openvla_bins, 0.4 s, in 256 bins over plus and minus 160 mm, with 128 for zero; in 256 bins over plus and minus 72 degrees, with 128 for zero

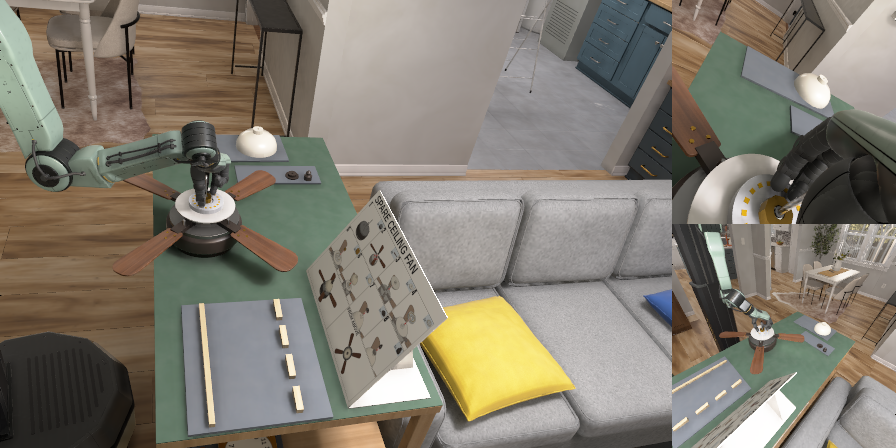R -335 -76 1452, -16 78 60, 11 -59 80, 39, tips 20 27 149, 30 85 150, 8 86 150, -14 48 80. Base. Camera 1014, 16 -78 -60

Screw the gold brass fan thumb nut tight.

128 128 128 128 128 128 74 128 131 128 128 125 128 128 124 128 128 128 128 128 128 128
